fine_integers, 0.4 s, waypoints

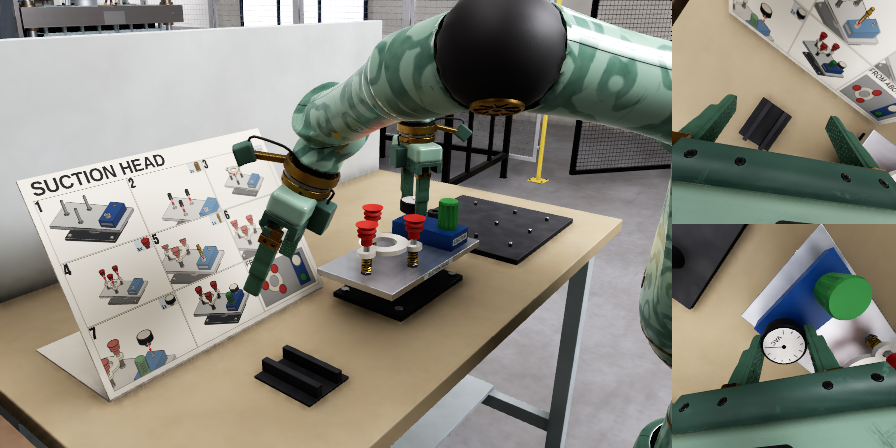R 550 -10 123, 0 0 -100, -79 61 0, 48. L 551 393 153, 37 12 -92, 31 -95 0, 110. Base. Camera 75 951 482, 52 -78 -35, -83 -56 0
54974,-972,12319,-13831,28207,-52,4829,55099,39305,15345,-29830,-4678,-6108,11000,0,0,0

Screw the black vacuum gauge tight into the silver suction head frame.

55038,-958,12373,-1242,31423,26,3842,55143,39325,15321,-29833,-4678,-6103,11000,-1,10,0
